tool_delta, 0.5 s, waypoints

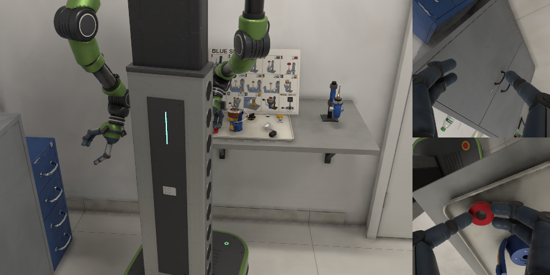R 29 793 1638, -2 100 -5, 38 5 92, 24, tips 0 -20 129, 12 20 131, -12 22 131. L -431 783 1432, -70 72 -5, 53 47 -70, 72, tips 0 45 145, 12 -44 146, -12 -44 146. Base. Camera 1567, 0 45 89, 100 0 0

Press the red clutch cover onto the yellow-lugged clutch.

R494503471498501498485t500506497i500495498m500495498 L500500500500500500501t500500500i500500500m500500500
